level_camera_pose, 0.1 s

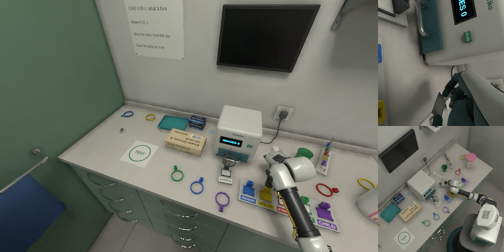R 398 601 416, 45 88 17, -34 -1 94, 21, tips 17 21 107, 17 71 108, 7 44 67, -10 41 60, -21 41 54. Base. Camera 669, 0 64 77, 100 0 0
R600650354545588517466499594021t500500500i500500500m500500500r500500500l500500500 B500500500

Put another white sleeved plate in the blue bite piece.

R594649350543588522454501589006t500502499i501496499l501499500
